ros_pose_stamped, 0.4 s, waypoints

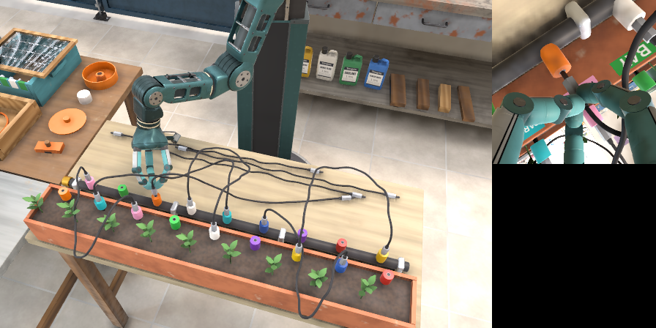R 462 -325 99, 76 8 -65, 59 33 73, 1, tips 0 2 142, 10 6 151, -10 6 151. Base. Camera 1106 -78 982, -63 0 -78, 0 100 0
pose: {position: {x: 0.4615, y: -0.3249, z: 0.0992}, orientation: {x: 0.512, y: 0.749, z: 0.270, w: 0.322}}
gripper: {position: 0.0006}
thumb: {thumb_x: 0.0000, thumb_y: 0.0024, thumb_z: 0.1425}
index: {index_x: 0.0101, index_y: 0.0059, index_z: 0.1506}
middle: {middle_x: -0.0101, middle_y: 0.0058, middle_z: 0.1507}
base: {forward: 0.0000, left: 0.0000, turn_left: 0.000}

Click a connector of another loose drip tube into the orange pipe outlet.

pose: {position: {x: 0.4604, y: -0.3240, z: 0.0870}, orientation: {x: 0.511, y: 0.749, z: 0.271, w: 0.323}}
gripper: {position: 0.0498}
thumb: {thumb_x: 0.0000, thumb_y: 0.0233, thumb_z: 0.1243}
index: {index_x: -0.0328, index_y: -0.0191, index_z: 0.0994}
middle: {middle_x: 0.0329, middle_y: -0.0192, middle_z: 0.0986}
base: {forward: -0.0001, left: 0.0000, turn_left: 0.000}
